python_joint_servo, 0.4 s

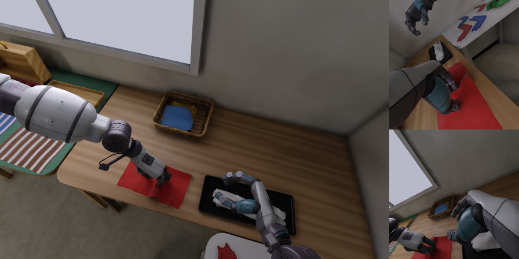R joints 116 77 -107 117 114 -9 35, 679 -219 200, 2 86 -51, 100 -3 -1, 37, tips 21 29 153, 30 87 154, 5 87 154. L joints 125 39 -125 106 107 -25 -31, 646 39 21, 0 0 -100, -15 99 0, 32, tips 21 -30 154, 30 -82 155, 6 -81 154. Torso joints 410. Base. Camera 447 -191 777, 54 22 -81, 46 -89 7
right.servo_j([2.031, 1.338, -1.864, 2.038, 1.993, -0.154, 0.603])
right.gripper.move(0.037)
right.move_thumb(0.021, 0.029, 0.153)
right.move_index(0.030, 0.087, 0.154)
right.move_middle(0.005, 0.087, 0.154)
left.servo_j([2.189, 0.680, -2.174, 1.850, 1.870, -0.431, -0.546])
left.gripper.move(0.032)
left.move_thumb(0.021, -0.030, 0.154)
left.move_index(0.030, -0.082, 0.155)
left.move_middle(0.006, -0.081, 0.154)
torso.move(0.410)
base.move(0.000, 0.000, 0.000)

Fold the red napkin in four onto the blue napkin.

right.servo_j([2.031, 1.338, -1.863, 2.037, 1.995, -0.155, 0.602])
left.servo_j([2.183, 0.680, -2.174, 1.847, 1.869, -0.428, -0.550])
left.gripper.move(0.015)
left.move_thumb(0.021, -0.039, 0.153)
left.move_index(0.030, -0.072, 0.154)
left.move_middle(0.006, -0.073, 0.154)
